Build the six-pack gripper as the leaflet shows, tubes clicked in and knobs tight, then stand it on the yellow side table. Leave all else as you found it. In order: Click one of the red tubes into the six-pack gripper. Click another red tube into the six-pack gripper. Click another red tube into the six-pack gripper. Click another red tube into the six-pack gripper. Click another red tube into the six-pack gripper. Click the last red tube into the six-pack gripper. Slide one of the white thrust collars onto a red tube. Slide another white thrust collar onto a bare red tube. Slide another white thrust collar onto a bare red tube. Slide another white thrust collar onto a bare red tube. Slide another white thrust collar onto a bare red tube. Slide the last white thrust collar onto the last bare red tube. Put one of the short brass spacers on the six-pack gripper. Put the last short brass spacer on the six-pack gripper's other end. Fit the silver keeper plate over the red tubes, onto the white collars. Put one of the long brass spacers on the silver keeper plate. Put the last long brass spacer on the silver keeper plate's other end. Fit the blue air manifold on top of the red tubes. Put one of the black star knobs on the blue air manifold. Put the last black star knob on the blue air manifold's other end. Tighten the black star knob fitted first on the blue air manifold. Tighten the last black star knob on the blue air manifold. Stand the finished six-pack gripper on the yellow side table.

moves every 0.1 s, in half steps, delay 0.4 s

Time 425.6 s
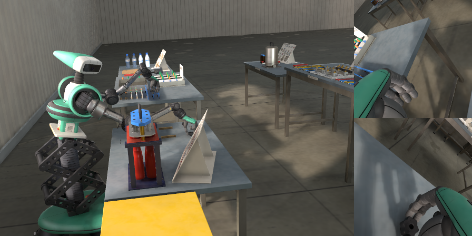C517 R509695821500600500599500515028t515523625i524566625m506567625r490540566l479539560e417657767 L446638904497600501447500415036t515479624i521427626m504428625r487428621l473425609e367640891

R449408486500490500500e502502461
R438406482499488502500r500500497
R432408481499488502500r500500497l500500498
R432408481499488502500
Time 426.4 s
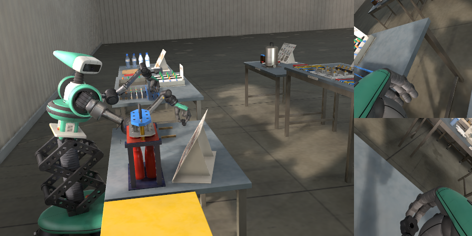C517 R493667817501600500597499525025t515526624i524566625m506566625r490540559l479540553e417658756 L446638904497600501447499415036t515479624i521427626m504428625r487428621l473425609e367640891

R431406483499486502500
R432406481499486502500e521460487
R432406481499486502500r500501499l500501499e527444468
R433406479499488502500e528428456
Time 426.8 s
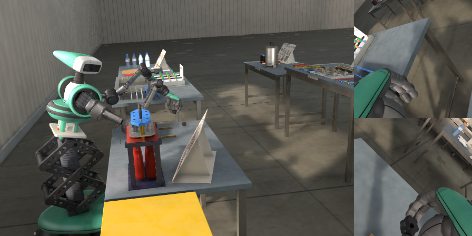C517 R480649813501600500594499533025t515526624i524566625m506566625r490541557l479540552e418655753 L446638904497600501447499415036t515479624i521427626m504428625r487428621l473425609e367640891

R433406479499488502500e526416450
R433406479499488502500e521406443
R431408478501488503500e514400443
R431408478501486503500e506398446
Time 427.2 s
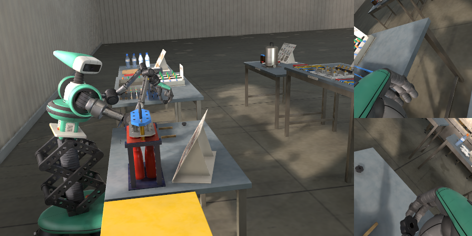C517 R467630809501600500591499542025t515526624i524566625m506566625r490542556l478541551e422646748 L446638904497600501447499415036t515479624i521427626m504428625r487428621l473425609e367640891

R433406479501486503500e500400456
R432404481501486503500e494400464
R432404481501488503500e489402471
R432406481501488503500e483408473
